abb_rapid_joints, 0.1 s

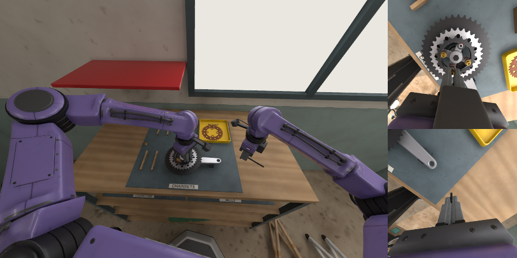R joints 79 41 108 108 -49 -129 -131, 470 -129 123, 0 0 -100, 89 -45 0, 4. L joints 121 38 59 117 -48 -84 156, 427 114 99, 0 0 -100, 89 -46 0, 9. Torso joints 732. Base. Head 13 46. Camera 129 17 599, 68 15 -72, 22 -98 0
T_ROB_R: MoveAbsJ [78.9,40.5,108.1,107.6,-48.6,-129.1,-131.4], vmax, fine, tool0;
T_ROB_R: g_MoveTo 4.2;
T_ROB_L: MoveAbsJ [121.0,37.8,59.4,116.8,-48.2,-83.6,156.3], vmax, fine, tool0;
T_ROB_L: g_MoveTo 8.6;
Set_torso [731.6];
Set_base [0.0,0.0,0.0];
Set_head [12.6,45.8];

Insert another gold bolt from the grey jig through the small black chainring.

T_ROB_R: MoveAbsJ [78.9,40.6,108.1,107.7,-48.5,-129.1,-131.4], vmax, fine, tool0;
T_ROB_R: g_MoveTo 0.0;
T_ROB_L: MoveAbsJ [120.8,37.4,59.1,116.6,-48.4,-83.3,156.9], vmax, fine, tool0;
T_ROB_L: g_MoveTo 0.0;
Set_base [0.3,0.0,0.0];
Set_head [12.5,45.9];
